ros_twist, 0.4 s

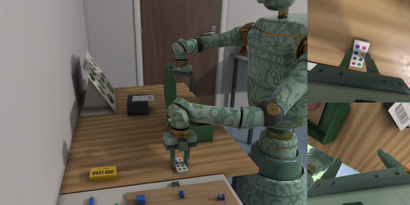R 455 -229 133, 0 0 -100, 74 -68 0, 110. L 602 256 15, 0 0 -100, -100 0 0, 39. Base. Camera 844 1050 595, -17 -91 -38, -98 20 -3

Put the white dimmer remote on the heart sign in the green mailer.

right_twist: {linear: {x: 0.000, y: 0.000, z: 0.000}, angular: {x: 0.00, y: 0.00, z: 0.00}}
right_gripper: {position: 0.110}
left_twist: {linear: {x: -0.007, y: 0.000, z: 0.091}, angular: {x: 0.00, y: 0.00, z: 0.00}}
left_gripper: {position: 0.036}
cmd_vel: {linear: {x: 0.000, y: 0.000}, angular: {z: 0.000}}
